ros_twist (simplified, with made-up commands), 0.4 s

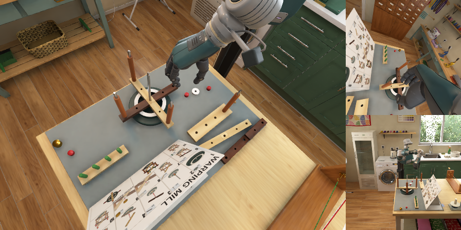R 629 -366 355, -1 11 -99, 19 -98 -11, 36, tips 15 22 125, 21 72 126, 4 72 126, -13 73 122, -28 75 109. Base. Camera 909 -408 726, -42 3 -91, -10 99 9

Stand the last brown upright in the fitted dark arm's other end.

twist: {linear: {x: -0.087, y: 0.200, z: -0.052}, angular: {x: 0.02, y: 0.01, z: -0.17}}
gripper: {position: 0.036}
thumb: {thumb_x: 0.000, thumb_y: 0.000, thumb_z: 0.000}
index: {index_x: 0.000, index_y: 0.000, index_z: 0.000}
middle: {middle_x: 0.000, middle_y: 0.000, middle_z: 0.000}
ring: {ring_x: 0.000, ring_y: 0.000, ring_z: 0.000}
little: {little_x: 0.000, little_y: 0.000, little_z: 0.000}
cmd_vel: {linear: {x: 0.000, y: 0.000}, angular: {z: 0.000}}
